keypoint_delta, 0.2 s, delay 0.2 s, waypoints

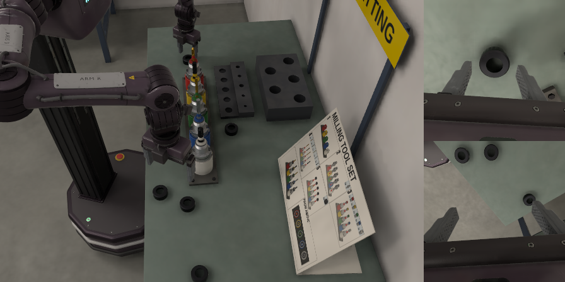R -115 862 613, -1 100 0, 90 1 -44, 110. L -112 1126 1410, 0 100 0, 83 0 -56, 66. Base. Camera 1174, -1 78 63, 100 1 0

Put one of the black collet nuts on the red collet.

R500500500502500501500500499 L499525500502500500502501500 B500500500
